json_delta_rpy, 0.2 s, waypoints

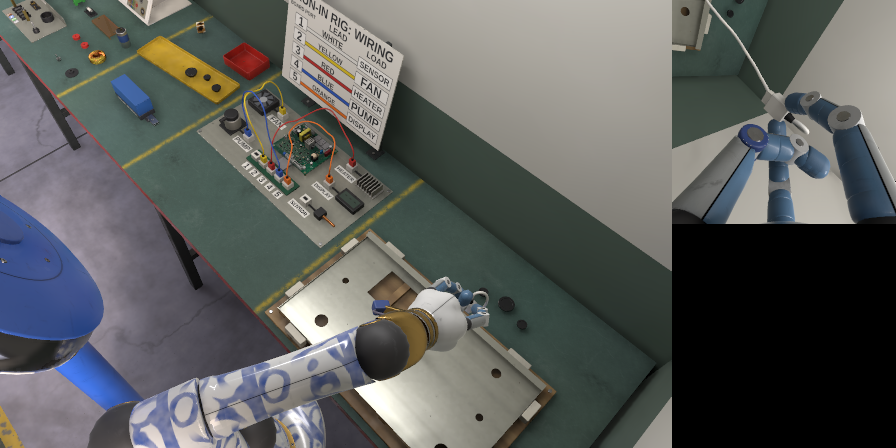R 432 -145 1301, 81 -3 -59, 59 0 81, 23, tips 0 29 103, 15 1 147, -15 0 147. Base. Camera 14 -293 2118, 38 41 -83, 73 -68 0

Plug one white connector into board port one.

{"arm": {"position": {"x": 0.9, "y": -0.4, "z": 0.0}, "grip": 0.06, "thumb": {"thumb_x": 0.0, "thumb_y": -0.1, "thumb_z": 0.0}, "index": {"index_x": -16.7, "index_y": -2.6, "index_z": -7.9}, "middle": {"middle_x": 17.1, "middle_y": -1.3, "middle_z": -7.9}}, "base": {"forward": 0.1, "left": -0.4, "turn_left": 0.0}}
